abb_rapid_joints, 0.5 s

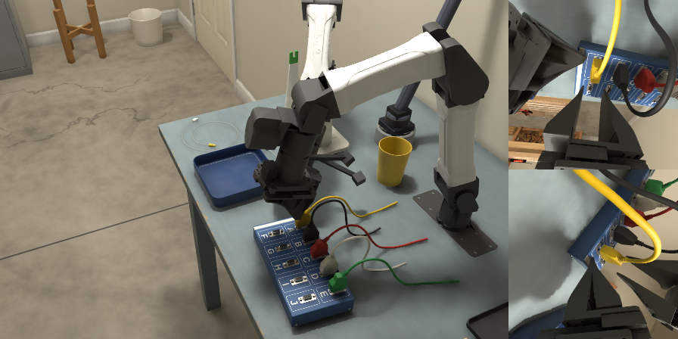R joints 58 32 104 -12 104 73, 369 182 45, 64 54 -54, 8 65 75, 0. L joints 15 14 96 56 93 9, 400 208 91, 26 -2 -97, 10 100 0, 30. Camera 737 820 767, -29 -72 -63, -92 40 -2
T_ROB_R: MoveAbsJ [57.5,31.9,104.0,-11.7,104.3,73.1], vmax, fine, tool0;
T_ROB_R: g_MoveTo 0.0;
T_ROB_L: MoveAbsJ [15.2,13.5,95.6,56.2,92.6,9.2], vmax, fine, tool0;
T_ROB_L: g_MoveTo 30.3;

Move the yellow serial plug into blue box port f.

T_ROB_L: MoveAbsJ [15.7,11.7,103.2,51.9,92.8,9.7], vmax, fine, tool0;
